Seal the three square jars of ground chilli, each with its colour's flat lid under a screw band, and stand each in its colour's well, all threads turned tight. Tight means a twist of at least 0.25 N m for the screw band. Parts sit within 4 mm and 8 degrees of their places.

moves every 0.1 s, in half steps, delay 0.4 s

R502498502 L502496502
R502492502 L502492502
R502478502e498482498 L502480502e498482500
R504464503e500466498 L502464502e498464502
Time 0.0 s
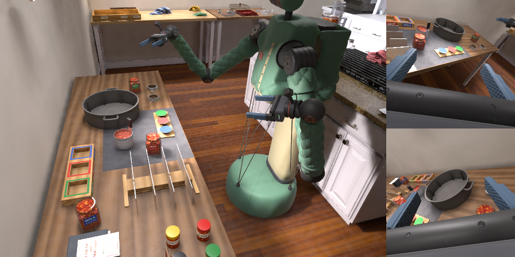C534 R430626655435518426429519567110e532710746 L557631482413518545543486589110e651730499

R504450503e498456498 L503450505e499452496
R504448503e492456497 L503446505e497454490
R502452502e494458497 L502450502e495456491
R500456502e498458498 L502454500e497458495
R501458504e501460496 L502456502e498458500
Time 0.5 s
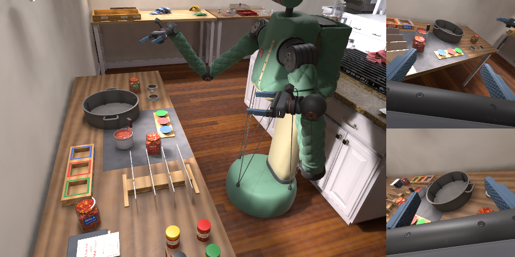C534 R430619655435518426429519567110e532703746 L557624482413518545543486589110e651723499

R503462505e503464496 L501462504e499462504
R504474503e506470497 L502474502e501470510
R502488502 L502486502
hold
hold
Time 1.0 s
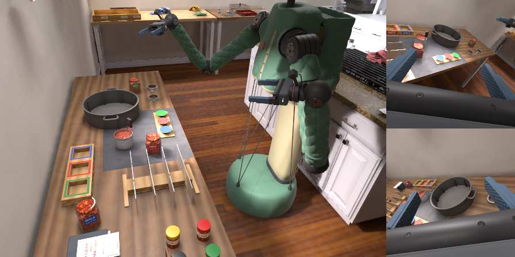C534 R430608655435519426429519567110e531694746 L557613482413518545543486589110e650714498

hold
L504496503
hold
B501504500
B503510500
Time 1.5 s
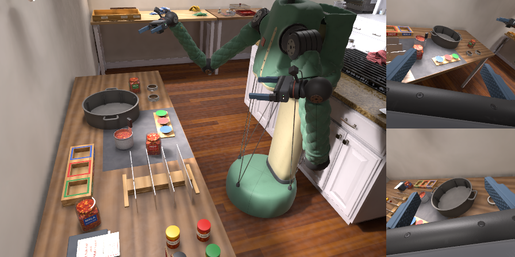C534 R430607655435519426429519567110e532690746 L557611482413518545543486589110e651710499

B504516500
B506521500
B507527500
B509532500
B510537500
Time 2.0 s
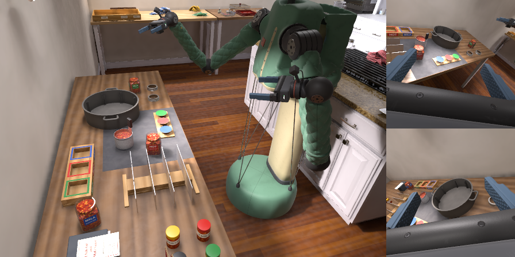C534 R430607653435518426429519567110e532690744 L557611480413518545543486589110e650710497

B511541501
B512545501
B514550500
B515553500
B516557501
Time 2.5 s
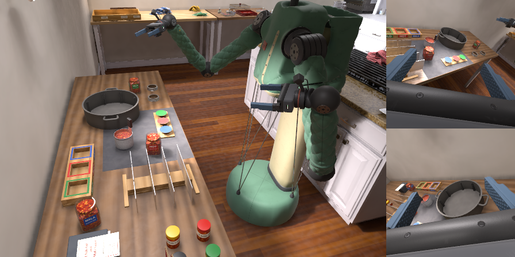C534 R428607635435518426429519567110e530690728 L555611462413518545543486589110e649710481

B516559501
B516559500
B516560500
B516561501
B517561501
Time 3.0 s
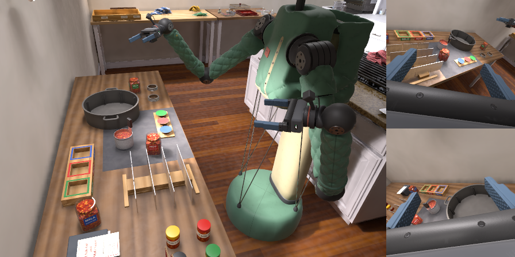C534 R424607601436519426428519567110e526690692 L552611428412518545543486589110e646710445

B517561500
B516560500
B516558501
B515555501
B514552500
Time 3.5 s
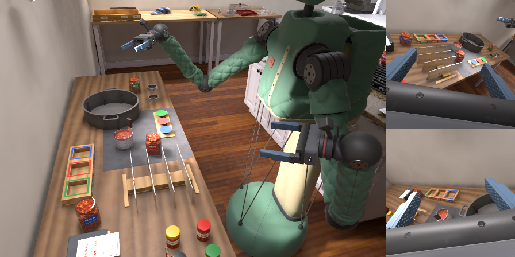C534 R421606570436518426428519567110e524690665 L549611397412518545543486589110e643710418

B513549500
B513546500
B512541501
B510536501
B508531500
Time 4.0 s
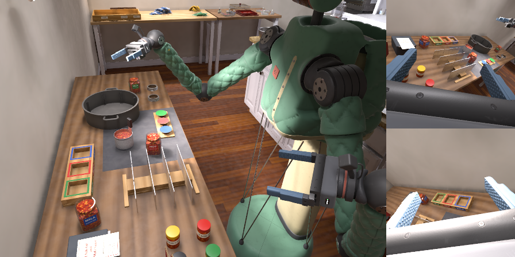C534 R418606535436519426428519567110e520690627 L546611363412518545543486589110e640710380

B507525500
B505519500
B504514500
B502508500
hold
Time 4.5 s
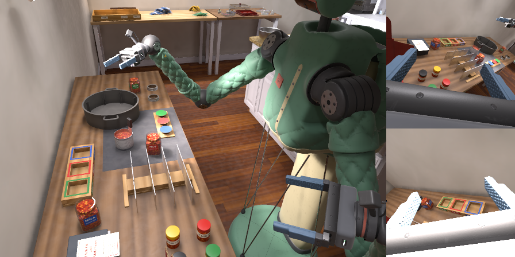C534 R416606516436519426428519567110e518690610 L544611344412518545542486589110e638710363

hold
hold
hold
hold
R502504514502502500486 L502498500
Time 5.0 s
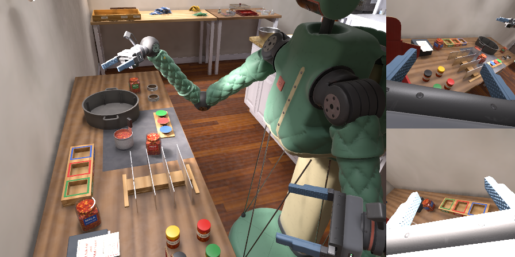C534 R416606511436519426428519567110e518690604 L544611339412518544542486589110e638710357

R501514536502502498500
R501524563505504497500
R501534583507506495500
R501540595509508495500
R500544601509508493500e551498555
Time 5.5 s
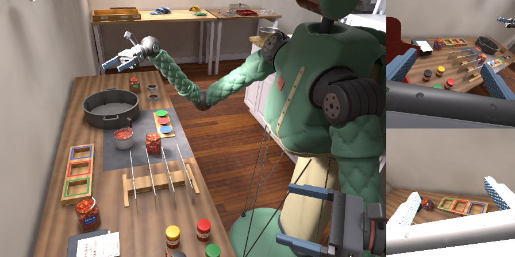C534 R416607513435519426429518568102e518690604 L544611339412518544542486589110e638710357

R500546603509508493500
R500546603509508493500
R500544601509508493500
R500546605509510493500
R500546603509510493500e551492541
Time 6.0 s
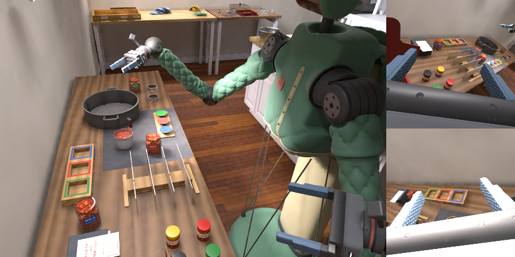C534 R416618537432528432434517573096e530689619 L544611339412518544542486589110e638710357

R500546603511508493500e547492537
R500546603511508493500
R500544601509510493500
R500544601509510493500
R502544603509508493500
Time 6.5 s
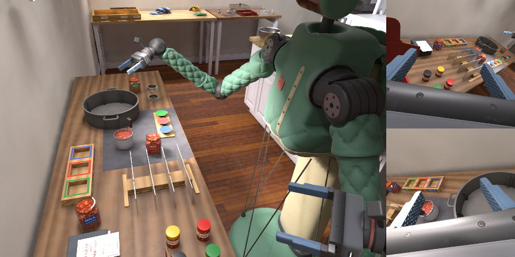C534 R415633568429539441442514580096e549686636 L544611340412518544542486589110e638710357

R502544603511508493500e535490523
R500544603511510493500
R500544601509510493500
R502544601509508493500
R502544599511508493500
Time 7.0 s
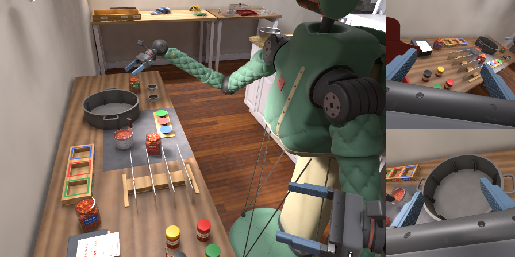C534 R415644593427547449448511585096e559683644 L544611340412518544542486589110e638710357

R500542599511508495500e518490515
R502544603511510495500e514492512
R502542599509510493500e512488514
R501538593509508493500e508484513
R501534581509508495500
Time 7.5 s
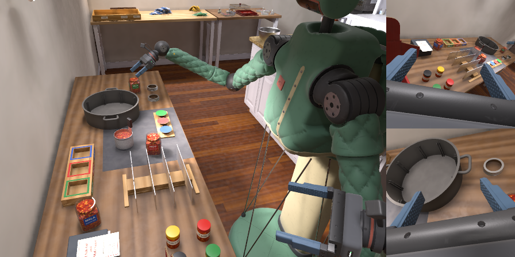C534 R415657622427555460456506589096e568680650 L544611340412518544542486589110e638710357

R502524561506506497500
R502514541505504497500
R503506521
hold
hold
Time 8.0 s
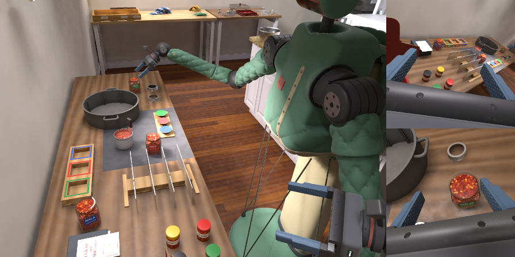C534 R415669647427562470463501593096e573677653 L544611340412518544542486589110e638710357

hold
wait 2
R503492496
R505492495
hold
R502494498
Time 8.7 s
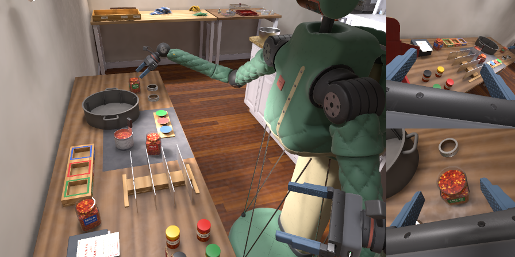C534 R415671651428563472464500593096e573676654 L544611340412518544542486589110e638710357

hold
R502496498
R499504496
R491516495
R481530493
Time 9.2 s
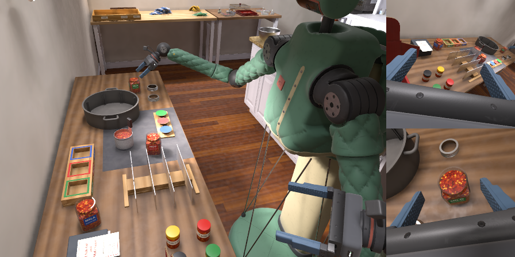C534 R415670651428563472464500593096e574676654 L544611340412518544542486589110e638710357

R471544492
R467548489e471520478
R469544488
R475536489
R481528489
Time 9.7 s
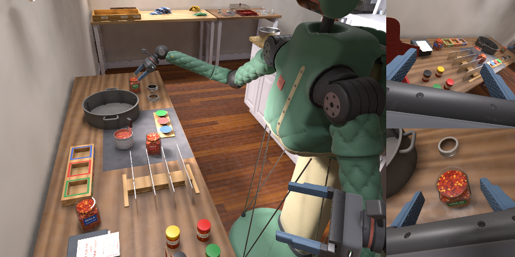C534 R412676650428563472464500593096e572677653 L544611340412518544542486590110e638710357

R489518492
hold
R502496500502502500500
R502494498502502500460
R502494498500500500460
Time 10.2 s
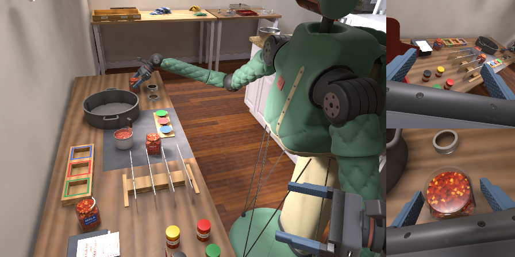C534 R404688647428563472464500593096e565681648 L544611340412518544542486589110e638710357

R502496498500500500460
R502496498500500502460
R502496498500500502477
R502496498500500500500
hold
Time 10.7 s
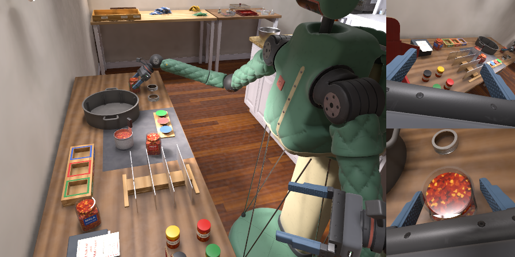C534 R404688647428563472464500593083e565681648 L544611340412518544542486589110e638710357

hold
R502480498
R502460498
R502428498e484480510
R505406493e480472513
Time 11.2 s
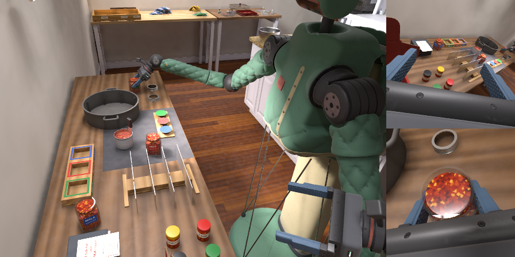C534 R403688647428563472464500593065e566681648 L544611340412518544542486589110e638710357

R503394476e477468517
R500394458e472468514
R497416433e471480504
R496438413e471492494
R496464396500502500500e470506486
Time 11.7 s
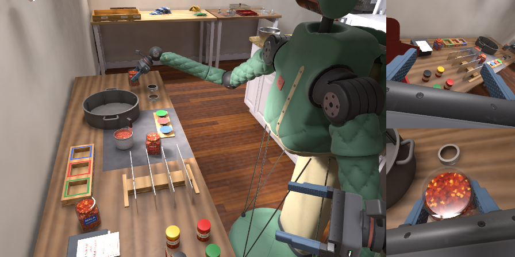C534 R404673646428563473465500593065e564677651 L544611340412518544542486589110e638710357

R497480393e471516478
R497490389
R497490389500500502500
R497494387500502502500
R495492388e456526456
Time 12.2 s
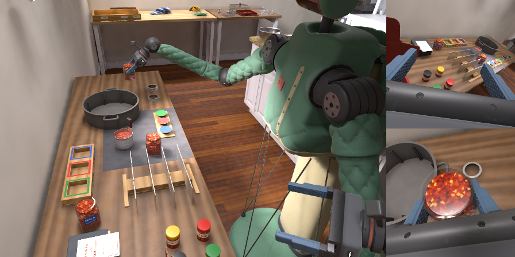C534 R402657624427564474466500594065e557672652 L544611340412518544542486589110e638710357

R497492391e452528451
R497494387
R497494389500502500500
R495492388
R497492393
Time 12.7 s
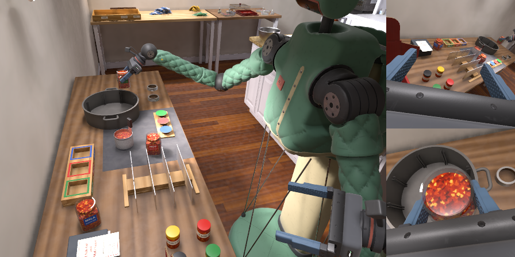C534 R400656594427563474467500594065e548678644 L544611340412518544542486589110e638710357

R497492393e449526432
R497494389498502500500
R497494391
R497492393
R497492391500500502500
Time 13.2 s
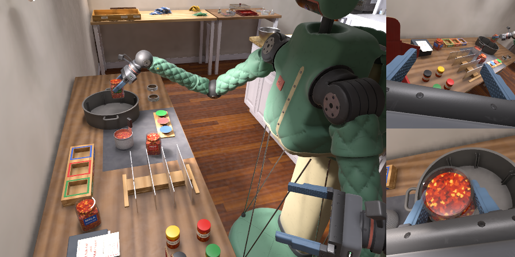C534 R398656564426563475468499595065e536683630 L544611340412518544542486589110e638710357

R497494391500502502500e453518415
R497496391
R497494393
R496494395500502500500
R497494391
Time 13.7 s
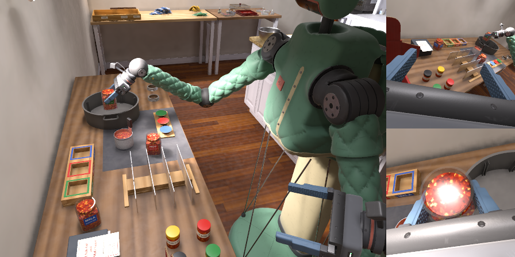C534 R396655533426563476469500595065e522689612 L544611339412518544542486589110e638710357

R497494393e453488431
R497492393e448470450
R494492394e439450471
R497494393498502500500e430430482
R496496398e432428479
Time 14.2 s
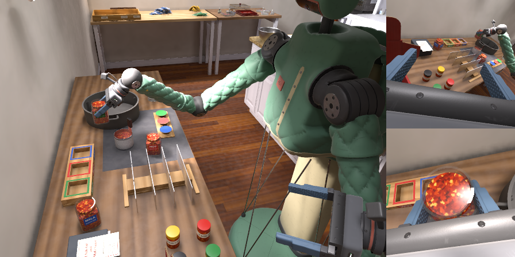C534 R394655503426563478471500596065e511691589 L544611339412518544542486589110e638710357

R496492395e434430463
R497492393500500500500e433426456
R496494395e433416456
R496494395500502500500e434408451
R498500399e446422438
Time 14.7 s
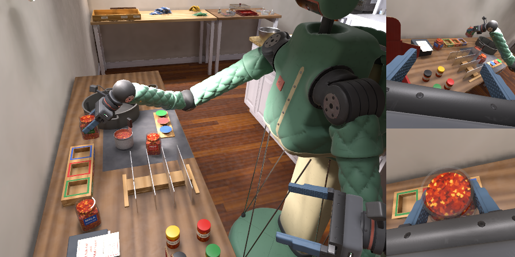C534 R392655472425563478472500596065e495678581 L544611339412518544542486589110e638710357

R497512403e457436431
R496532411498500500500e465446433
R497550431e477462446
R500564458e485474466
R501570478e493490477
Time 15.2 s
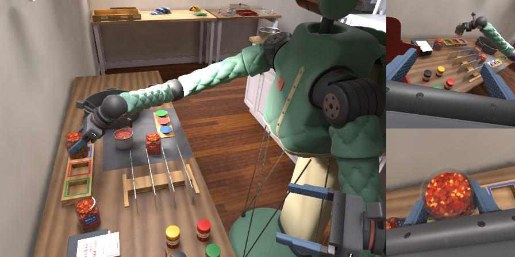C534 R390656442425563480474499596065e478656569 L544611339412518544542486589110e638710357

R503558494e502510482
R504538501e506518485
R503518505e504512488
Re500504488
hold
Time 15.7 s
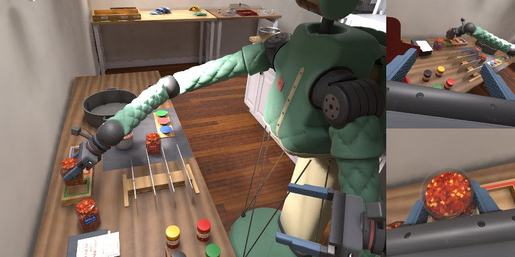C534 R389673427425563480474500596065e472647558 L544611339412518544542486589110e638710357

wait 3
R501496504
R501496506500502500500
R503494506
hold
hold
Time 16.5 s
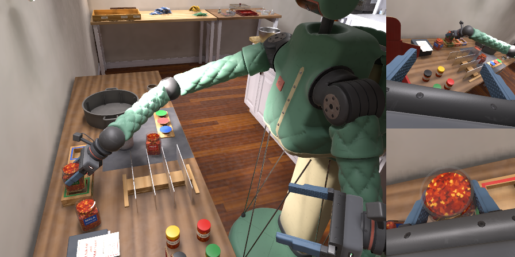C534 R389677427425563480474500596065e473649558 L544611339412518544542486589110e638710357

hold
R502498502
R502502502
R502506500
R502506500
R502506502
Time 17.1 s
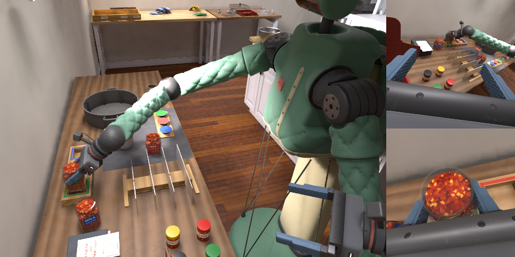C534 R389677428425563480475500597065e473649558 L544611339412518544542486589110e638710357

R501506504
R503506505
R504504503
R502504502
R502506502
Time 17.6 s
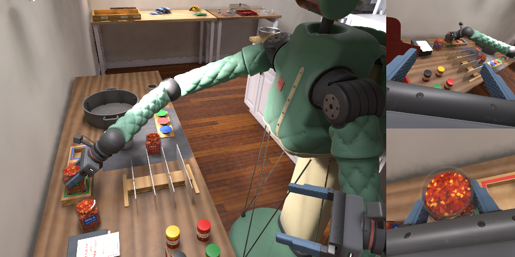C534 R389680428425563480474500597065e474650558 L544611339412518544542486589110e638710357

R502506502
R502504502
R502504502
R502506502500498500521
hold
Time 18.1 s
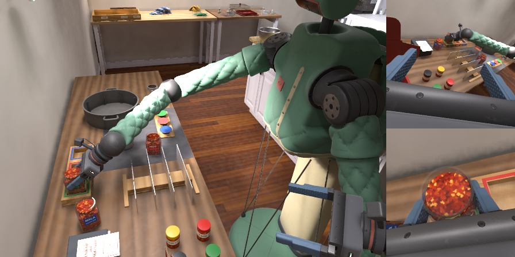C534 R389683428425563480474500597065e475652558 L544611339412518544542486589110e638710357

R504500503
hold
hold
hold
hold
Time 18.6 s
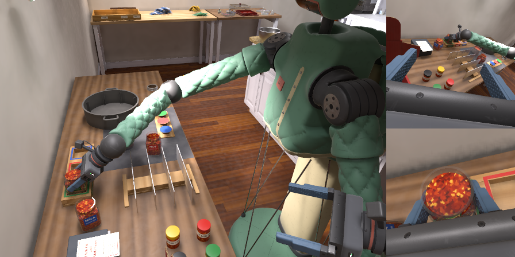C534 R389685428425563480474500596071e475653558 L544611339412518544542486589110e638710357

hold
R502480502
R502460502
R502434502500498500500
R504416499504494499500e480454495
R512418489511480491500
R517432480518464484500
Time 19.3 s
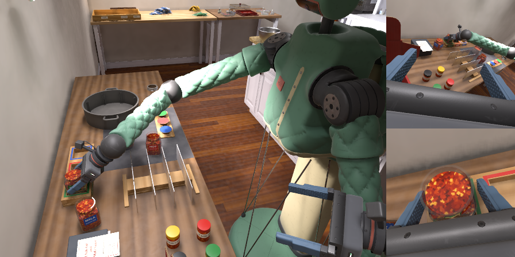C534 R389683428425563480474500596086e474652558 L544611339412518544542486589110e638710357

R520460474521454483500
R524474471523446483510
R526488471521442483500
R526496471516442484500
R526502471514440486500
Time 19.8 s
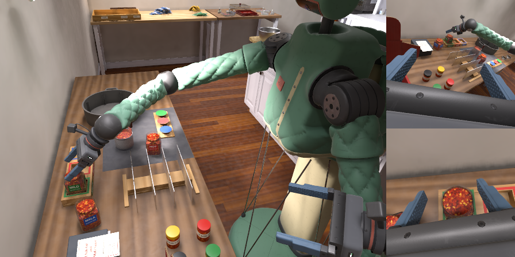C534 R391666425433569475460494591086e470640558 L544611339412518544542486589110e638710357

R526504473512438486500
R528508474508438487500
R528510472502436488500
R528512474499438490500
R528514476497438492500
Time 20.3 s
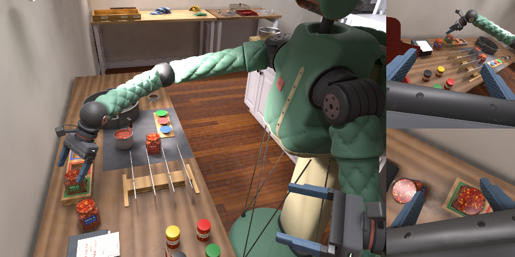C534 R397664417462583460417489555096e466630555 L544611339412518544542486589110e638710357

R528514474493438493500
R526514475489438492500
R526512475485442492500
R523508479485448494500
R520508487486460496500
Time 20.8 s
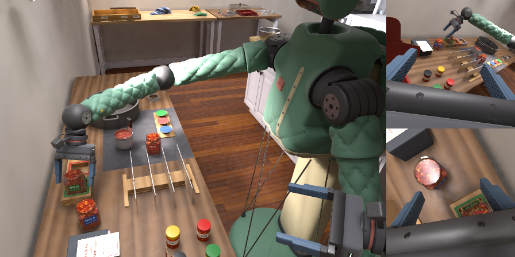C534 R404667409499587451400498499096e467631546 L544611339412518544542486589110e638710357

R513502492490474499500
R506500497496488499500
R504496501
hold
hold
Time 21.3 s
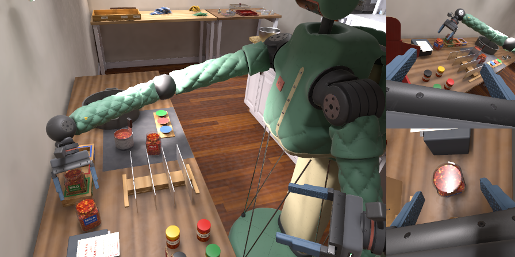C534 R410671402530580448413501451096e469636533 L544611339412518544542486589110e638710357

hold
R506508497
R511520491
R514536486
R517546480
R519548480
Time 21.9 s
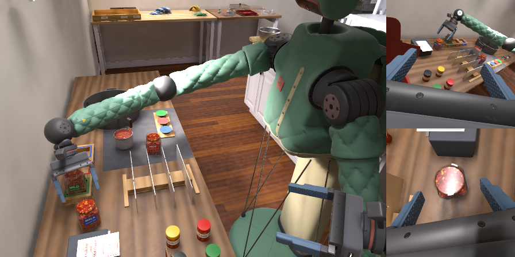C534 R411672401533579448416500446096e469636531 L544611339412518544542486589110e638710357

R519544480
R514532486
R510524489
R506512497
R504500501
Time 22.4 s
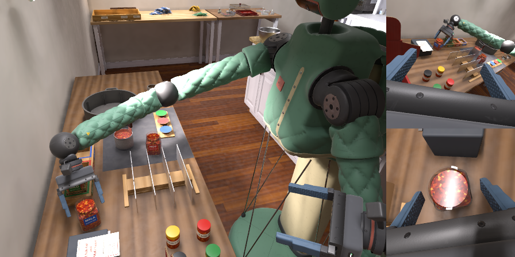C534 R415684396534579448416500446096e471641528 L544611339412518544542486589110e638710357

hold
R502494502500500500460
R502496502500500500460
R502496500500500502460
hold
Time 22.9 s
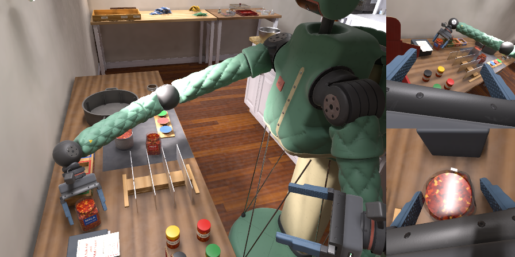C534 R416689394533579448416500446096e473644526 L544611339412518544542486589110e638710357

hold
hold
hold
R504480503
R504460503
R501432504
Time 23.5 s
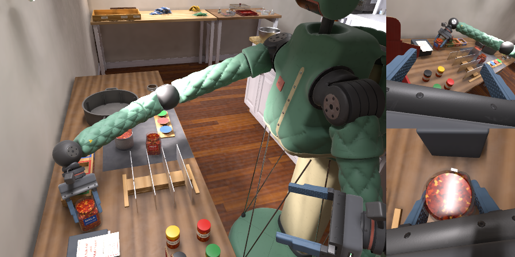C534 R416689394533579448416500446065e473643525 L544611339412518544542486589110e638710357

R501408504
R499390506498502500500
R496390512500506498500
R491396525500514500500e488466513
R485410538500524500500
R477432551498532500500
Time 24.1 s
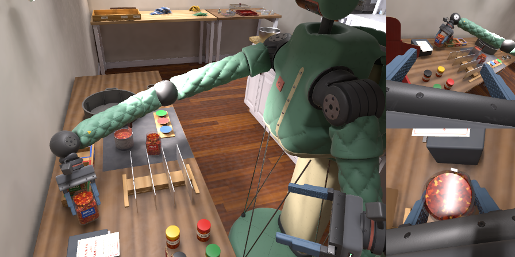C534 R416676394533579448416500446065e470638527 L544611339412518544542486589110e638710357

R474456557498536500500
R474476559498536500500
R474486557500536500500
R474494557500538500500
R474498559500538500500
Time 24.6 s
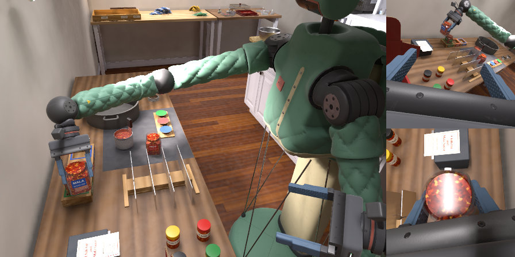C534 R413652401523579443408500462065e467629539 L544611339412518544542486589110e638710357

R473500561500536500500
R473498561500536500500
R473498561498538500500
R474500559498538500500
R474500559500536500500
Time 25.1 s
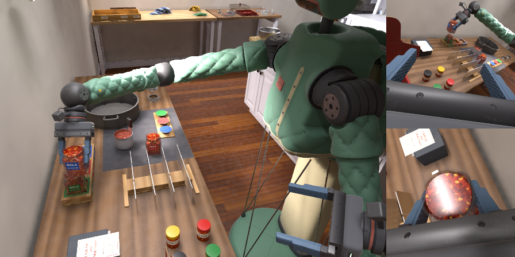C534 R404650418500579439400500500065e467630561 L544611339412518544542486589110e638710357

R475500561500536500500
R475500561500538500500
R475500563500538500500
R475498563500536500500
R473500563500538500500
